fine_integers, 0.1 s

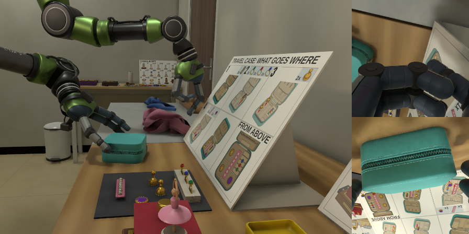R 437 20 849, 77 1 -64, 6 100 8, 114, tips 0 -66 146, 12 65 147, -12 65 147. L 598 164 907, -17 -24 -96, 93 28 -23, 0, tips 0 28 145, 12 22 98, -12 22 97. Base. Camera 633 -632 1040, -6 98 -20, 100 7 3
43700,1957,84947,1079,22678,586,11361,0,-6571,14578,1152,6480,14707,-1151,6520,14690,59810,16406,90742,18259,25017,-4682,0,0,2758,14535,1151,2170,9754,-1152,2158,9696,0,0,0

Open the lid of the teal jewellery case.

43719,1977,84935,1077,22685,589,10872,0,-5971,14678,1151,5880,14807,-1152,6520,14687,59825,16409,90722,18260,25021,-4683,57,0,2665,14574,1151,2158,9790,-1151,2155,9772,13,8,1
